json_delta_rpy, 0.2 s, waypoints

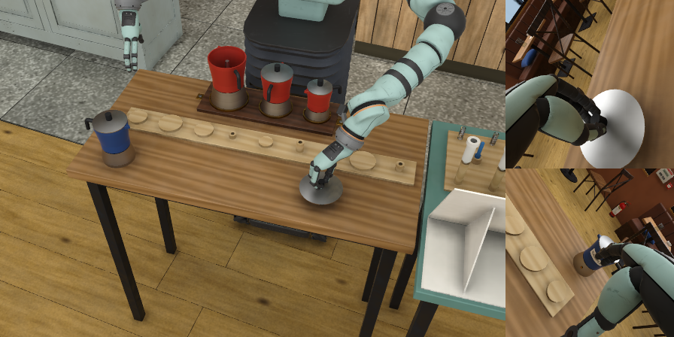R 457 -335 972, 0 0 -100, 97 25 0, 81, tips 13 -22 96, 18 101 97, 3 102 98. L 646 196 851, 0 0 -100, -76 65 0, 9, tips 13 -29 104, 18 -51 105, 4 -49 104. Base. Camera 1501 292 1788, -66 -20 -73, -28 96 -1

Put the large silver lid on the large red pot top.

{"right": {"position": {"x": -0.3, "y": -0.2, "z": 0.0}, "thumb": {"thumb_x": -0.4, "thumb_y": 0.3, "thumb_z": -0.5}, "index": {"index_x": 0.0, "index_y": 0.3, "index_z": -0.4}, "middle": {"middle_x": 0.0, "middle_y": 0.5, "middle_z": -0.1}}, "left": {"position": {"x": -5.8, "y": -7.3, "z": 43.4}, "rotation": {"roll": -0.1, "pitch": 0.1, "yaw": 0.0}, "grip": 0.00, "thumb": {"thumb_x": 1.0, "thumb_y": -6.6, "thumb_z": -1.7}, "index": {"index_x": -1.0, "index_y": 7.0, "index_z": -2.0}, "middle": {"middle_x": 0.1, "middle_y": 0.8, "middle_z": -0.3}}, "base": {"forward": 0.0, "left": -0.1, "turn_left": 0.0}}
